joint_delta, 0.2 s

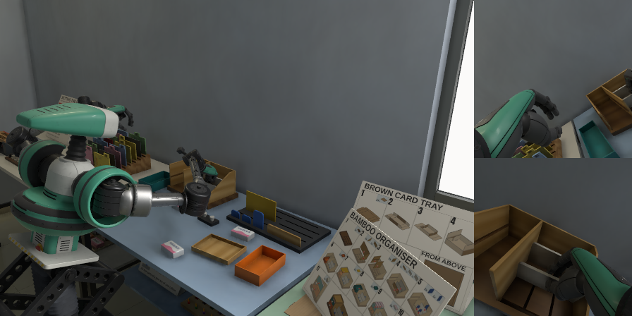R joints 92 25 -73 82 44 -65 68, 699 -14 837, 11 25 -96, 99 -8 9, 1, tips 15 38 124, 24 54 126, 5 54 126, -10 43 56, -22 42 51. L joints 121 86 -64 135 69 -74 51, 496 269 1097, 49 0 -87, -87 0 -49, 19, tips 15 -30 125, 23 -63 126, 7 -64 125, -10 -41 65, -22 -39 60. Torso joints 131. Base. Camera -561 -1324 1605, 71 62 -33, 67 -75 1

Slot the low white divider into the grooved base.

R494503501500498508502499t501513496i498492497m500493496r500499500l500500500 L500500500500500500500501t500500500i500500499m500500500r500500500l500500500 B500500500
